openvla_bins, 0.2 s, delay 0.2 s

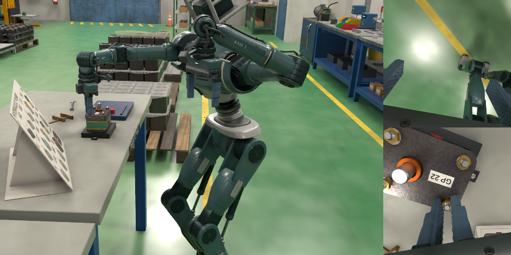R -418 -69 1724, -3 94 33, 52 30 -80, 12. L 32 -87 1250, -2 95 32, -58 -27 76, 110. Base. Camera 623, 3 -94 -33

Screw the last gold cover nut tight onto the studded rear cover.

128 129 128 126 200 153 0 128 128 128 128 128 128 255 128 128 128
